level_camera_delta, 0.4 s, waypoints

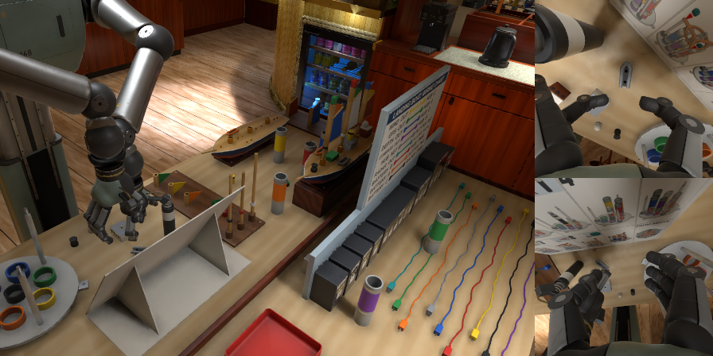R -302 671 727, -1 100 0, -68 0 -74, 64, tips 0 -41 145, 23 40 146, 0 40 146, -23 40 147. L -308 813 869, 0 100 4, -3 4 -100, 40, tips 0 30 129, 23 -103 129, 0 -28 131, -23 -102 129. Base. Camera 1726, 4 57 82, 100 -7 0

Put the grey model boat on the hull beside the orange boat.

R500500501500500500501t500500500i500500500m500500500 L499593499500499499501t500501500i500500500m500500500r500500500 B500500500
